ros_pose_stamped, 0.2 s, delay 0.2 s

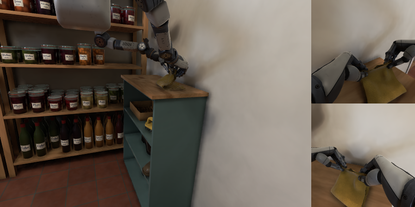R 423 -80 896, 18 68 -71, 97 1 25, 0, tips 15 38 125, 22 50 126, 4 48 126, -13 47 122, -28 49 109. L 442 17 893, 12 -62 -78, -94 19 -30, 0, tips 15 -39 125, 22 -51 126, 4 -51 126, -13 -47 122, -27 -49 109. Camera -22 -865 982, 39 88 -29, 92 -39 6
right_pose: {position: {x: 0.4234, y: -0.0797, z: 0.8958}, orientation: {x: -0.618, y: -0.689, z: -0.337, w: 0.172}}
right_gripper: {position: 0.0000}
right_thumb: {thumb_x: 0.0153, thumb_y: 0.0376, thumb_z: 0.1251}
right_index: {index_x: 0.0218, index_y: 0.0502, index_z: 0.1256}
right_middle: {middle_x: 0.0043, middle_y: 0.0478, middle_z: 0.1261}
right_ring: {ring_x: -0.0127, ring_y: 0.0467, ring_z: 0.1218}
right_little: {little_x: -0.0276, little_y: 0.0485, little_z: 0.1087}
left_pose: {position: {x: 0.4420, y: 0.0174, z: 0.8930}, orientation: {x: 0.559, y: -0.759, z: 0.301, w: 0.143}}
left_gripper: {position: 0.0000}
left_thumb: {thumb_x: 0.0149, thumb_y: -0.0392, thumb_z: 0.1253}
left_index: {index_x: 0.0223, index_y: -0.0514, index_z: 0.1260}
left_middle: {middle_x: 0.0044, middle_y: -0.0508, middle_z: 0.1255}
left_ring: {ring_x: -0.0128, ring_y: -0.0473, ring_z: 0.1218}
left_little: {little_x: -0.0275, little_y: -0.0489, little_z: 0.1093}

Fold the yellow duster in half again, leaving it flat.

right_pose: {position: {x: 0.4526, y: -0.0823, z: 0.8639}, orientation: {x: -0.669, y: -0.654, z: -0.282, w: 0.213}}
right_thumb: {thumb_x: 0.0159, thumb_y: 0.0521, thumb_z: 0.1200}
right_index: {index_x: 0.0203, index_y: 0.0420, index_z: 0.1225}
right_middle: {middle_x: 0.0043, middle_y: 0.0434, middle_z: 0.1235}
right_ring: {ring_x: -0.0127, ring_y: 0.0474, ring_z: 0.1218}
right_little: {little_x: -0.0278, little_y: 0.0494, little_z: 0.1087}
left_pose: {position: {x: 0.4714, y: 0.0147, z: 0.8608}, orientation: {x: 0.616, y: -0.737, z: 0.210, w: 0.184}}
left_thumb: {thumb_x: 0.0162, thumb_y: -0.0544, thumb_z: 0.1203}
left_index: {index_x: 0.0207, index_y: -0.0424, index_z: 0.1227}
left_middle: {middle_x: 0.0045, middle_y: -0.0479, middle_z: 0.1239}
left_ring: {ring_x: -0.0128, ring_y: -0.0475, ring_z: 0.1217}
left_little: {little_x: -0.0275, little_y: -0.0491, little_z: 0.1093}
